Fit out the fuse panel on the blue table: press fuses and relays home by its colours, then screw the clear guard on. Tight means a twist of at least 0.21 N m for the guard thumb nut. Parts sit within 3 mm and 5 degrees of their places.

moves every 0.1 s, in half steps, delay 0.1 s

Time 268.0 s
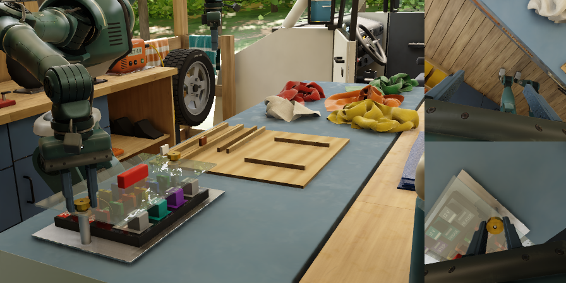C516 R439592460499600500407499464028e397516518 L501555730500600500495500400110e440484770

R501500496498610500500
R501500496498610502500
R499500496498610502500e498506500
R499498496498610502500
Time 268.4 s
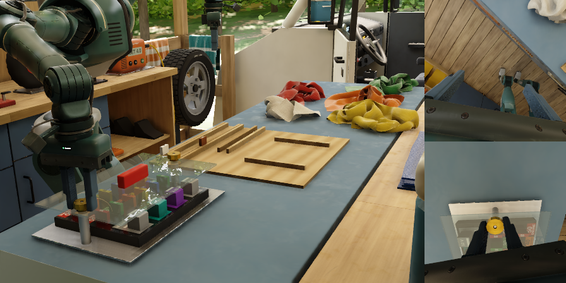C516 R439592460499600500409499541028e397515518 L501555730500600500495500400110e440484770

R499498496498610500500
R499498496498608500500
R499498496498610500500
R500500498500604500500
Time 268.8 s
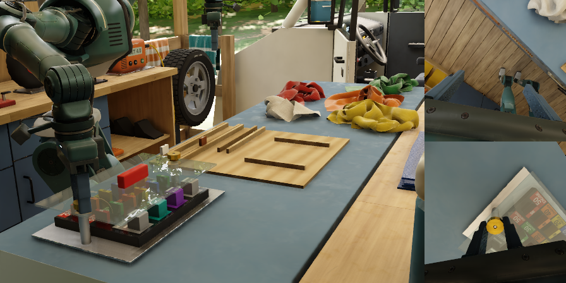C516 R439592460499600500464500593028e397516518 L501555730500600500495500400110e440484770

R500500498500568500500
R502500498500528500504
hold
hold
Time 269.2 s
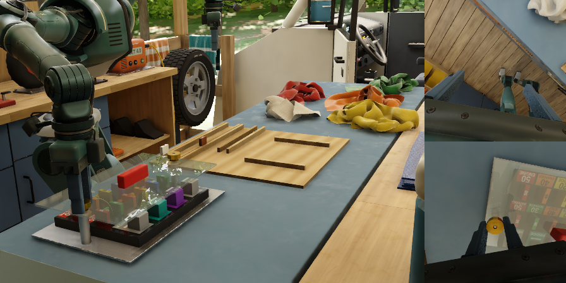C516 R439592460499600500511500599029e397515518 L502555730500600500495500400110e440484770

hold
hold
R500500498498502500513
hold
R500500500500500500500
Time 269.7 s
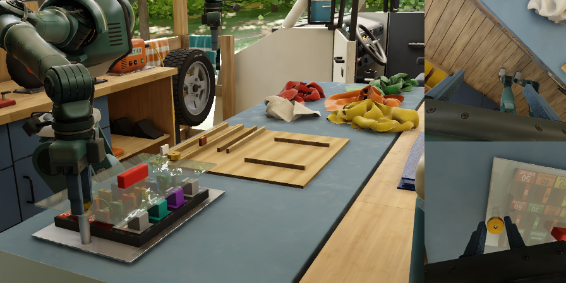C516 R439592460499600500512501599038e397515518 L502555730500600500495500400110e440484770

hold
R500488500500500500518
R500468500500500500500
R499442504
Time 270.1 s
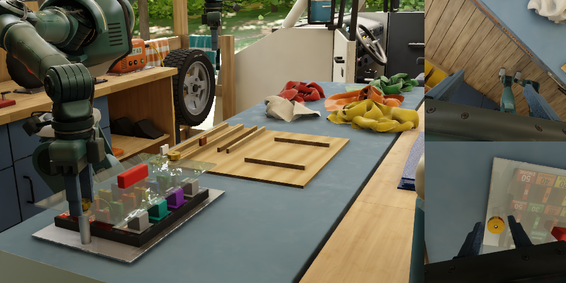C516 R439591460499600500512501599051e397515518 L502555730500600500495500400110e440484770

R496422513e471478507
R493412528e457470512
R489416551
R486430568
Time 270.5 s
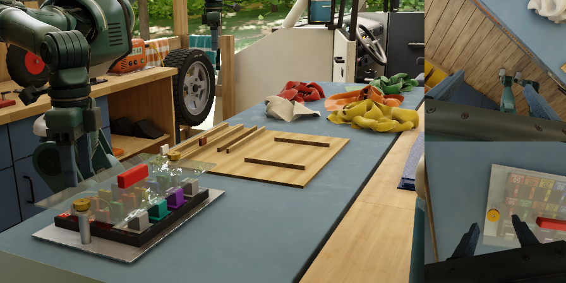C516 R439577462499600499512501599060e391510520 L502554730500600500495500400110e440484770

R484444578
R485460572
R488472557
R494484536
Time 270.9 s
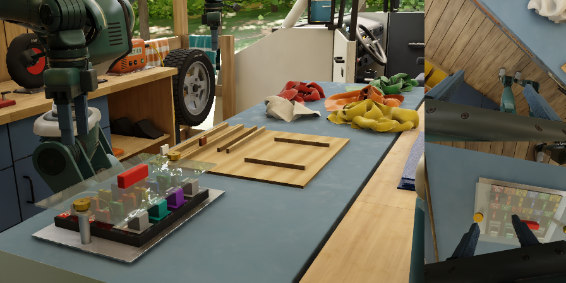C516 R435564477499600499513501599060e379501526 L501555730500600500495500400110e441484770

hold
R501500504
hold
R500500500
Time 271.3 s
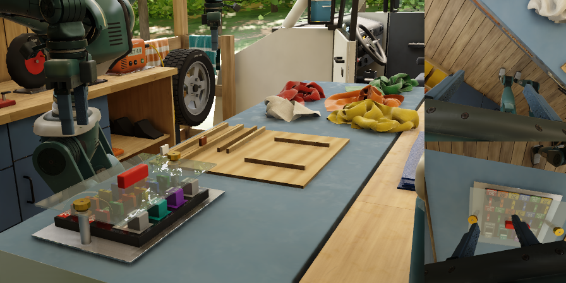C516 R435562482499600499513501599060e376499528 L502555730500600500495500400110e440484770

hold
hold
hold
hold
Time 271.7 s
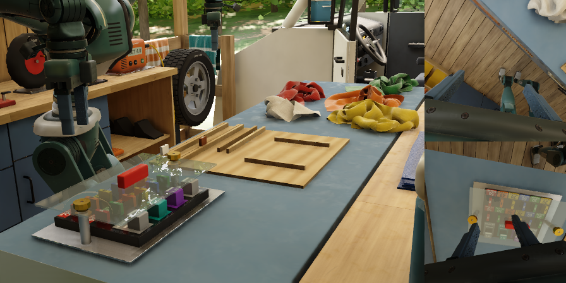C516 R435562482499600500513500599060e376499528 L502555730500600500495500400110e440484770

hold
hold
hold
hold
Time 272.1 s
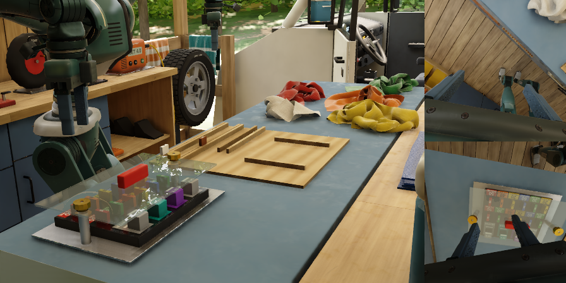C516 R435562482499600500513500599060e376499528 L502555730500600500495500400110e440484770

done
